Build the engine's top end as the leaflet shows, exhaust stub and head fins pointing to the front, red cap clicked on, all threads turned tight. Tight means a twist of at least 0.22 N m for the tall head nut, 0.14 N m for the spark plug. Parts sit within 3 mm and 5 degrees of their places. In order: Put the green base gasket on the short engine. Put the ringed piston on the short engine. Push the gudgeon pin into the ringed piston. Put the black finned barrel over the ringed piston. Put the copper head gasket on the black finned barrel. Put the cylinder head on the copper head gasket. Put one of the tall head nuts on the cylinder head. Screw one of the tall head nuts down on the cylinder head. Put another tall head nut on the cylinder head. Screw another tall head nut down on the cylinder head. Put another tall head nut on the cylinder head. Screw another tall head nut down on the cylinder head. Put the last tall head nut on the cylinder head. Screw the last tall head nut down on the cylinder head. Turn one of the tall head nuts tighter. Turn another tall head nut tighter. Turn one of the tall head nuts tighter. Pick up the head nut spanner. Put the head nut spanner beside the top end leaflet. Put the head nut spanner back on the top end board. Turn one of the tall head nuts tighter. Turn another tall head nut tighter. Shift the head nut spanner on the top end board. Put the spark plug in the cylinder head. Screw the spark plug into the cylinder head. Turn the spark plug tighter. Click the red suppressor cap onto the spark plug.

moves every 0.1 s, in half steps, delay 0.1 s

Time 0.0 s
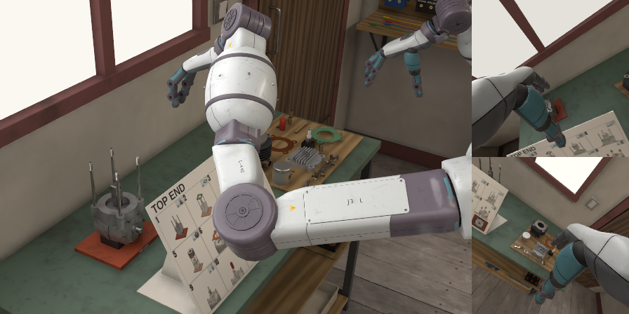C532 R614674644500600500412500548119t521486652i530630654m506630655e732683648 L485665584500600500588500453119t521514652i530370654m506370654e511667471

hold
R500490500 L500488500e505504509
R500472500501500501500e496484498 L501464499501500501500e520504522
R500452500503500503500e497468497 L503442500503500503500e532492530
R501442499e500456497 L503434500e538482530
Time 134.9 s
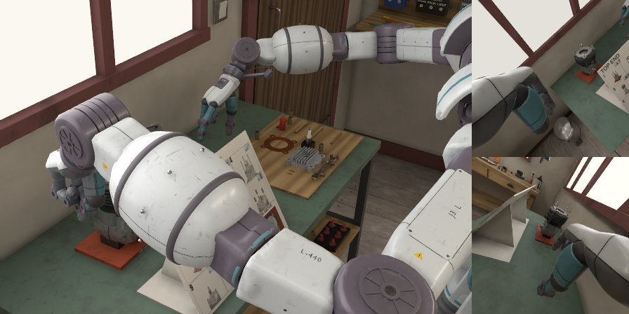C532 R493716648491598481431480430065t521500653i522616655m508554593e622659685 L437659463499600500567501426000t530445600i526440654m508445593e542631378

R570536581502508491500e559480515
R570538581502508491500e555476514
R572540581505508491500
R572540581505508491500
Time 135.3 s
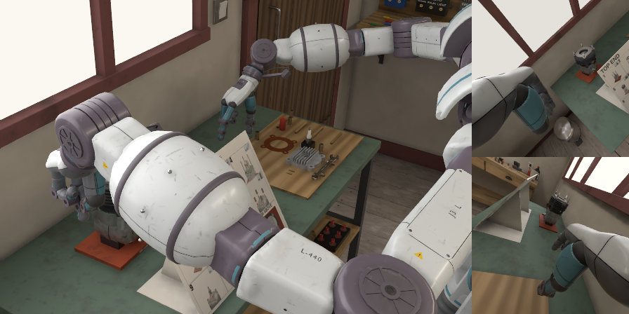C532 R508724665495598484426485434065t521500653i522616655m508554593e635656688 L437659463499600500567501426000t530445600i526440654m508445593e542631378

R571536580504508493500
R571538580504508493500
R571538583504508493500
R570538581504508493500e536482505
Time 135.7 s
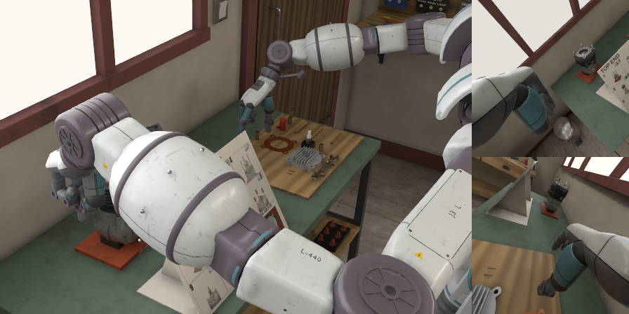C532 R523732682499599487422491438065t521500653i522616655m508554593e646653690 L437659463499600500567501426000t530445600i526440654m508445593e542631378

R570538581505508491500e531480504
R569538578505508491500
R560532570504508493500
R550526555503506494500
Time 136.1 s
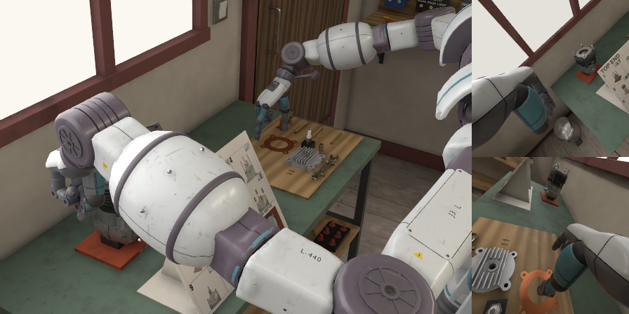C532 R538740699503599489418497443065t521500653i522616655m508554593e654650690 L437659463499600500567501426000t530445600i526440654m508445593e542631378

R533518535501504496500
R514508515
hold
hold
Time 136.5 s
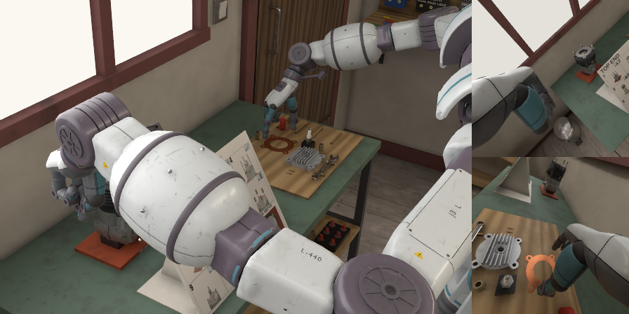C532 R544743706505599490416499445065t521500653i522616655m508554593e656649690 L437659463499600500567501426000t530445600i526440654m508445593e542631378

R500500500
hold
hold
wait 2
R500502500500492500500
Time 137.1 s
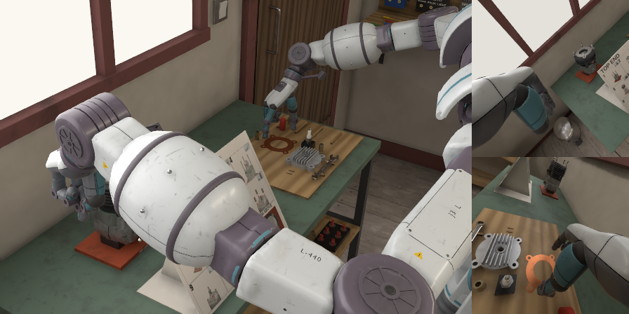C532 R544743706505599490416499445065t521500653i522616655m508554593e656649690 L437659463499600500567500426000t530445600i526440654m508445593e542631378

R500506500500480500500
R499508499500472500500
R499510499500468500500
R499508499500464500500
